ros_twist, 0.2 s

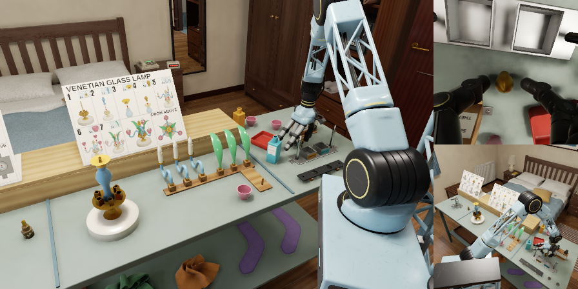R 228 -655 889, 1 1 -100, 66 75 1, 46, tips 0 -36 176, 30 123 159, 0 34 178, -30 125 157. Base. Camera 283 652 1651, 22 -81 -54, -96 -27 1

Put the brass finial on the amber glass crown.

twist: {linear: {x: -0.002, y: -0.001, z: 0.002}, angular: {x: -0.05, y: 0.00, z: 0.00}}
gripper: {position: 0.035}
thumb: {thumb_x: 0.000, thumb_y: 0.031, thumb_z: 0.000}
index: {index_x: 0.000, index_y: 0.000, index_z: 0.000}
middle: {middle_x: 0.000, middle_y: -0.035, middle_z: -0.001}
ring: {ring_x: 0.000, ring_y: 0.000, ring_z: 0.000}
cmd_vel: {linear: {x: 0.000, y: 0.000}, angular: {z: 0.00}}
